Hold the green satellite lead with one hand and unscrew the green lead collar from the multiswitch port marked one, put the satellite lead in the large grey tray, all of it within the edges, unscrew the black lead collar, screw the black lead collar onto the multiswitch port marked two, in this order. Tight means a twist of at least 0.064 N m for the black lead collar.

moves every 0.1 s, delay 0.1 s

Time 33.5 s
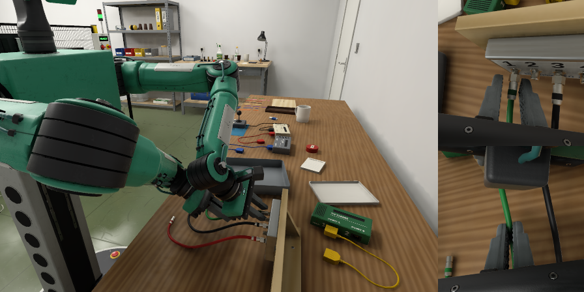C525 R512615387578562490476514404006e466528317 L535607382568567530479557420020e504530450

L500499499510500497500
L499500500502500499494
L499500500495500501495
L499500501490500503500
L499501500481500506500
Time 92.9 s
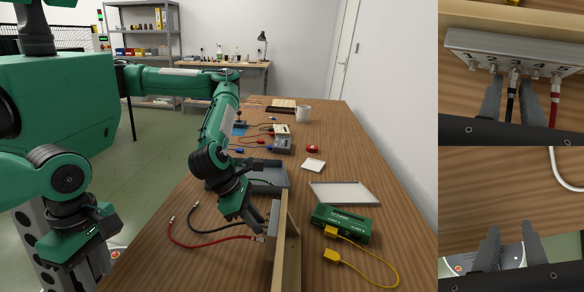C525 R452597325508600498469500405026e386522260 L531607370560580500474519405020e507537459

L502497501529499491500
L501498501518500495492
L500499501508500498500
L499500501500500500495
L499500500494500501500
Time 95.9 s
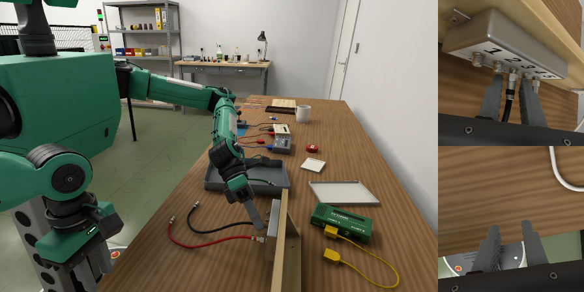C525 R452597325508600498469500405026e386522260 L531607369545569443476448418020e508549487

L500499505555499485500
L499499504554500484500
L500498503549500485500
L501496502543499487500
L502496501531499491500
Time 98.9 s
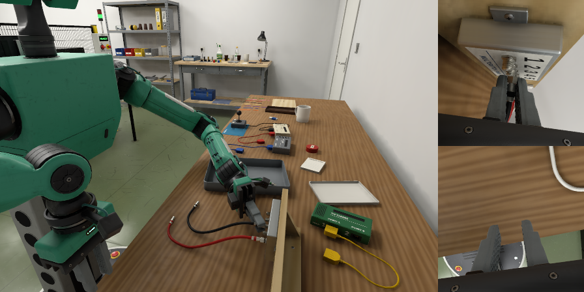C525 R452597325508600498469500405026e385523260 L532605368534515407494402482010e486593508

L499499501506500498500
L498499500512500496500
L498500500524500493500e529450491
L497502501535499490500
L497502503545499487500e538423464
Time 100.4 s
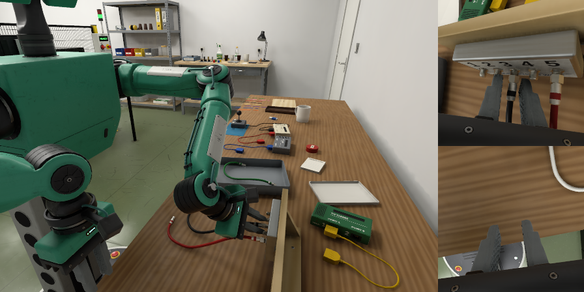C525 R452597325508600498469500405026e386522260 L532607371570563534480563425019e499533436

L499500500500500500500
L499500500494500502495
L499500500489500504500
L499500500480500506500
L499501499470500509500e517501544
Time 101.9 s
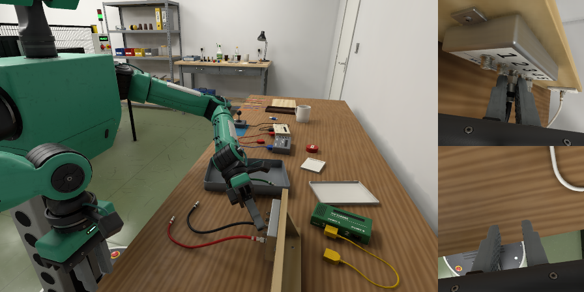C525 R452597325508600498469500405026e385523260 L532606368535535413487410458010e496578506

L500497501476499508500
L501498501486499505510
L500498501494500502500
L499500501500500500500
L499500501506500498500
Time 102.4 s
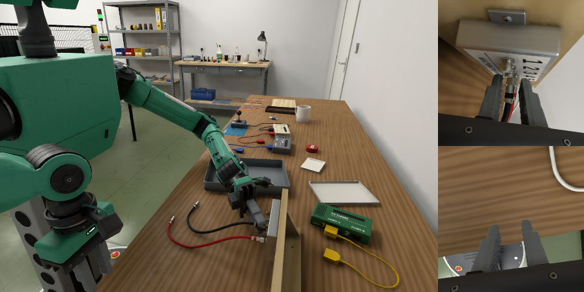C525 R453597325508600498469500405026e385523260 L532605368534516407494402481020e487592508

L498500501513500496500
L497500500524500493500
L497501501535500490500e537431480
L498502503545499487500e536424463
L497504504551500485500
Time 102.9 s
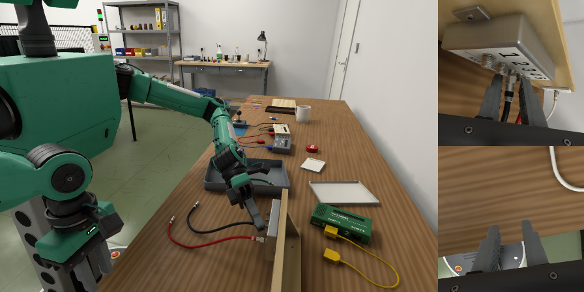C525 R453597325508600498469500405026e386522260 L531606368540554426482426436020e502565500

L498503505554500484500
L500501505555499484500
L500499505555499484500
L500498505554499484500
L500497504548499486500
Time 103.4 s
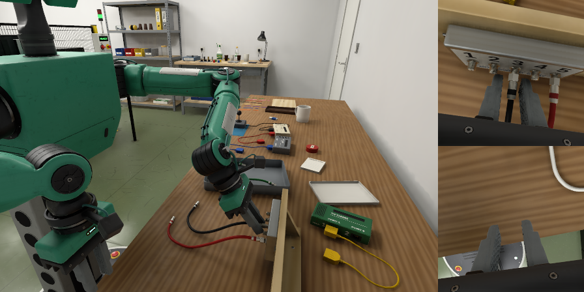C525 R452597325508600498469500405026e386522260 L531608371560580500474520406020e507535458

L500496502541499488500
L501496500530500491500
L501498500518500494492
hold
L500500501500500500495
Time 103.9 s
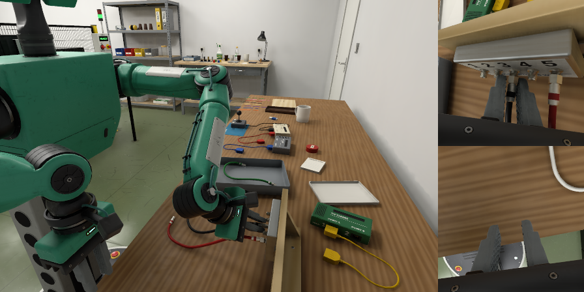C525 R452597325508600498469500405026e386522260 L532607371570562535480564426012e499533436

L500500500495500502500
L500500501489500503496
L500501500479500506500
L500501499470500509496
L500502499462500511500
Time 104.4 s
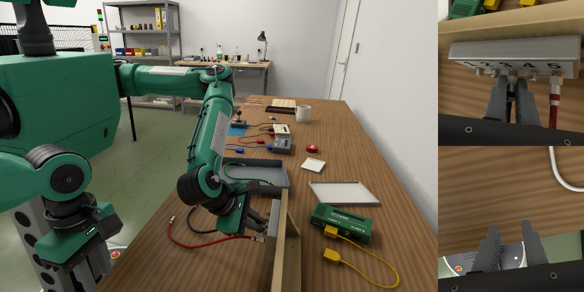C525 R452597325508600498469501405026e386522260 L532607370565573520476545414010e502533443

L500501498457500513500e517517571
L500501498456500514500
L500500498456500514500
L500499497456499514500
L500499497456499514500
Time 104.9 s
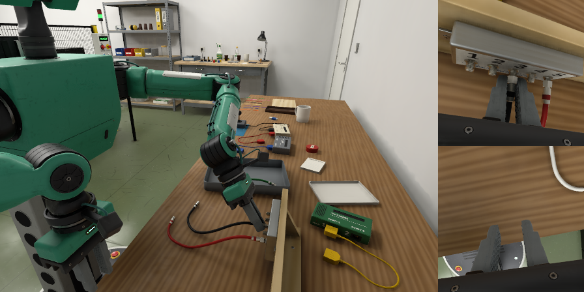C525 R452597325508600498469500405026e385523260 L532607369546573450475457413010e508549487

L500498497455500514500
L500497497456500514500
L500496498461500513500
L500496499466500511500
L501497500475499508500
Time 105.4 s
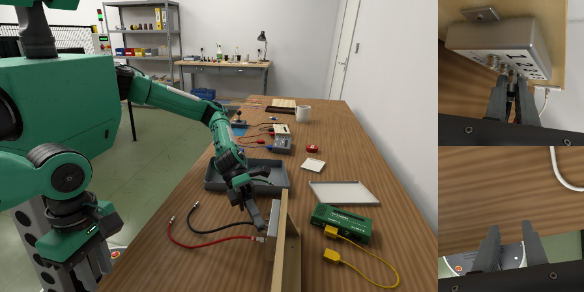C525 R452597325508600498469500405026e385523260 L532605368534527410490406468010e492584508

L501498501485499505500
L501498501493499503500
hold
L501499501499500500500
hold
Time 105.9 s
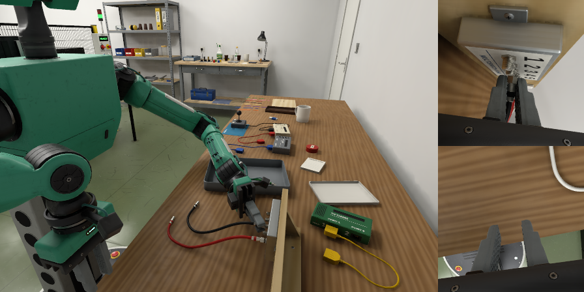C525 R452597325508600498469500405026e385523260 L532605368534515407494402482010e487593508

hold
L501499501501500500510
L501499501502500499500
L500499501506499498500
L498499501512500496500
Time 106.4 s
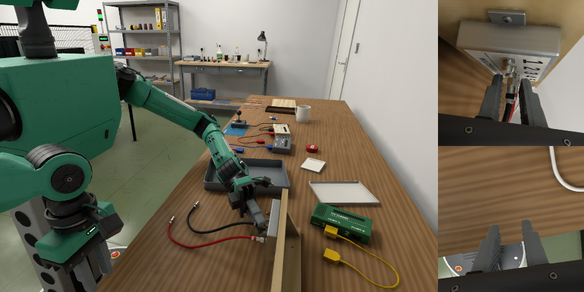C525 R453597325508600498469500405026e385523260 L532605368534519408493403477020e488590508

L497500501523500493500
L497501501534500490500e537433482
L498502502543499487500
L497503503550500485500e532422447
L498502505554500484500
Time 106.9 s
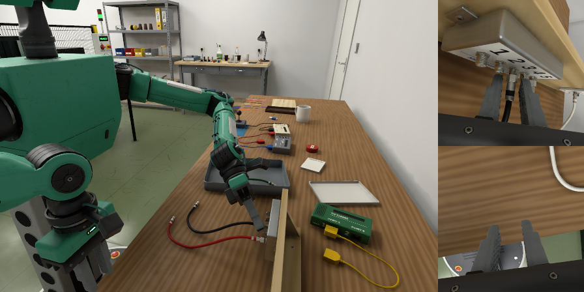C525 R452597325508600498469500405026e385523260 L531607368543564436478439424020e506557495

L499501506555499484500
L500499505554499484500
L500498505553499485500
L500497504549499486500
L500496502543499487500
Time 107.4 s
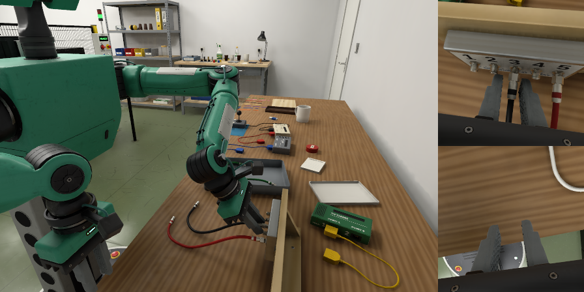C525 R452597325508600498469500405026e385523260 L531607371563576512475535410020e505533451

L501497500531499490500
L501499500519500494492
L501499501509500498500
L499500501501500500495
L499500501494500501500
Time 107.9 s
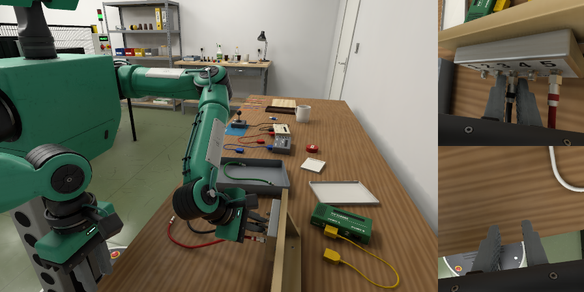C525 R452597325508600498469500405026e386523260 L532607371570562535479565426010e499533435

L499500501489500503500
L499501500480500506500
L499501500471500509496e517501543
L499502499463500511500
L499501498458500513500
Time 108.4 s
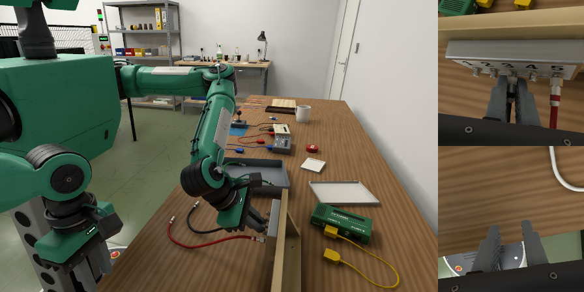C525 R452597325508600498469500405026e385523260 L532607370562579504474525407010e506533455

L499501498456500514500
L499500498456500514500
L499499498456500514500
L499499497456500514500
L499498497456500515500
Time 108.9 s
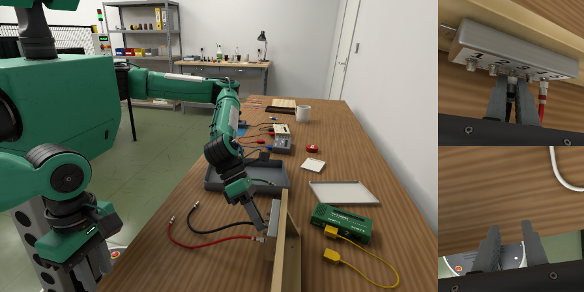C525 R452597325508600498469500405026e385523260 L532606368543567439476443421010e506555493

L499497498456500515500
L499496498460500513500
L499496499465500511500
L500497500475500508500
L500498501484500506510
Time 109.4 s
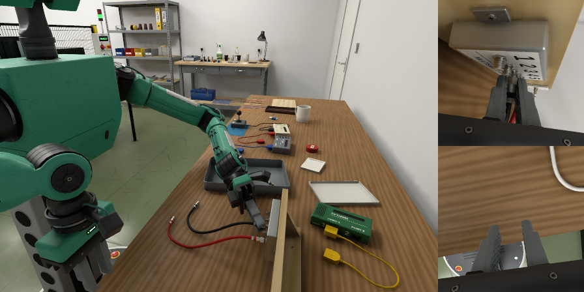C525 R452597325508600498469500405026e385523260 L532605368534521408492403475010e490589508

L500498501493500503507
L499499501500500500500
L499499501505499498500
L498500501510499497500
L498500500519500495500
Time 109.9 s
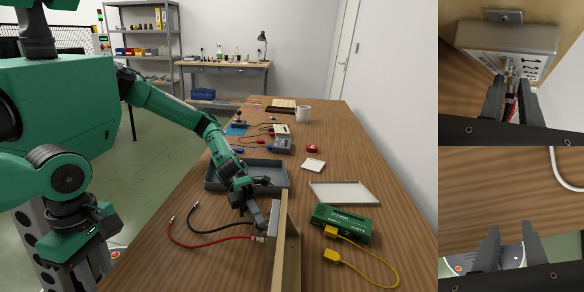C525 R452597325508600498469500405026e385523260 L532606368535522409492404474017e490589508

L498500501528500492500
L498502502536500489500e535429476
L497503503541500488500
L499501504540500488500
L501500504536500490500
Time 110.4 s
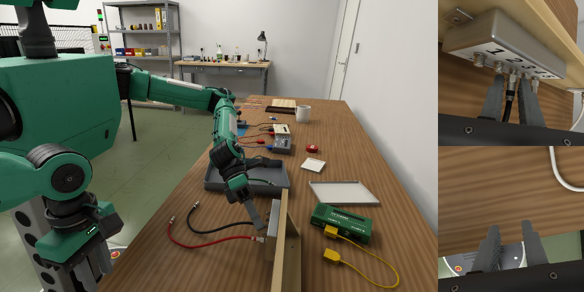C525 R452597325508600498469500405026e385523260 L531607368543565438478441422017e506555494

L502500502527500493500
L501499501517500495492
hold
L500499501500499500496
L500499501496500502500
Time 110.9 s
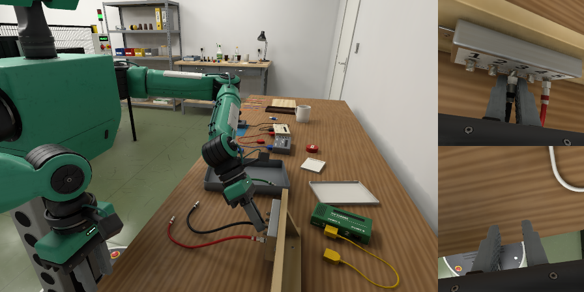C525 R452597325508600498469500405026e385523260 L532607369548577458475466410011e508544483

L500499501492500503496
L500499500486500504500
L500498500479500506500
L499498500476500507500
L500498500476500507500
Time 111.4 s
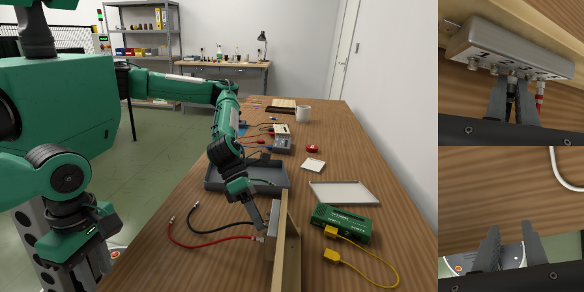C525 R452597325508600498469500405026e385523260 L532607368542565437478440423010e506555494

L500498500481500506500
L500498501488500504500
L498499501494499502500
L497499502497499500500
hold
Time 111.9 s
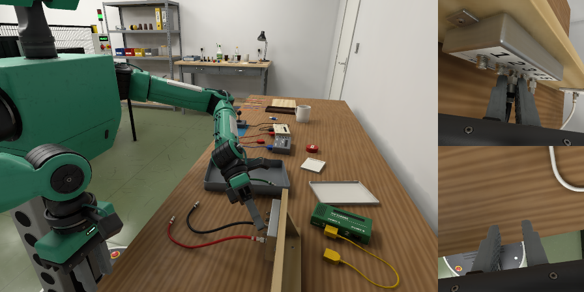C525 R452597325508600498469500405026e385523260 L531606368539553425482424437010e502564501

hold
hold
L497499502
L496499502
L496499503
L497498504
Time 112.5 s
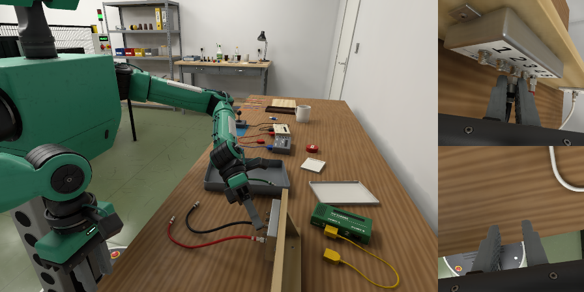C525 R452597325508600498469500405026e385523260 L530606369539553425482424437010e502565502

L498498506
L500499509
L502499511
L502499511
L502499509
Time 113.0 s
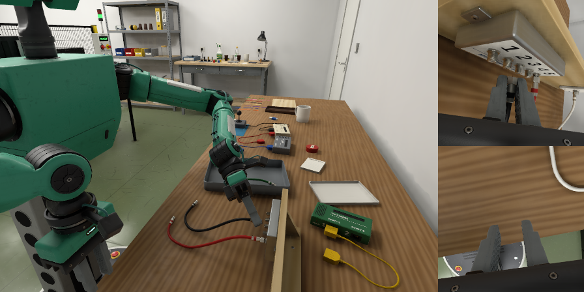C525 R452597325508600498469500405026e385523260 L531606372539553425482424437010e501564506

L503499506
L502499503
L501499502
L500499501
hold
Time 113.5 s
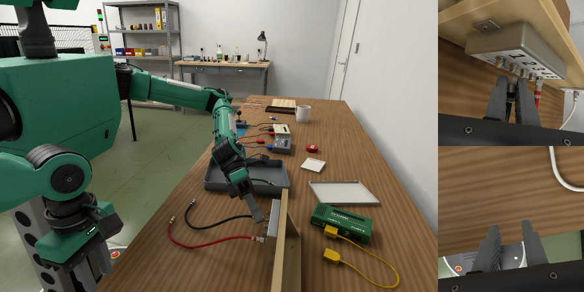C525 R452597325508600498469500405026e385523260 L532606374539553425482424437010e501563507

hold
L500500501
L500500500
L501500500
L502499500
L503499500
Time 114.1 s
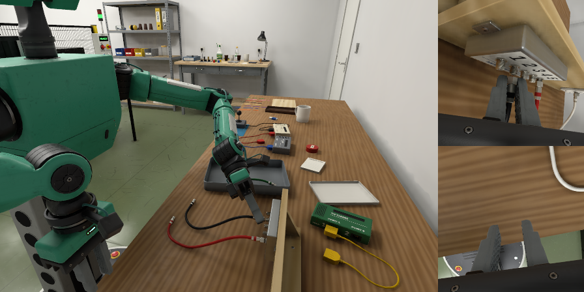C525 R452597325508600498469500405026e385523260 L532606374539553425482424437010e501563507

L503499500
hold
L501499501500500500500
hold
hold
